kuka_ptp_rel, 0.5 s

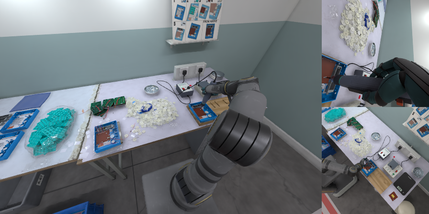R joints 84 3 28 102 56 63 -141, 412 -278 186, 52 -37 -77, 64 77 6, 30, tips 13 16 105, 20 58 105, 5 59 105. Torso joints 339. Base. Head -17 45. Camera 17 134 574, 68 -21 -71, -29 -96 0

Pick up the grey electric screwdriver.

GRIP(15.0)
